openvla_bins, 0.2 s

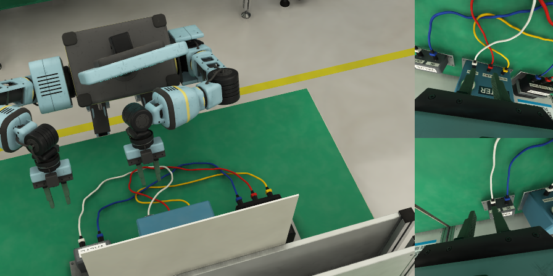R -431 185 1747, 13 87 47, 96 -23 18, 36. L -170 122 1795, 14 87 47, 95 -25 18, 36. Base. Camera 1712, 1 -57 -82

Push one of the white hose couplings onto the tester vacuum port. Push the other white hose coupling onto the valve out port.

done
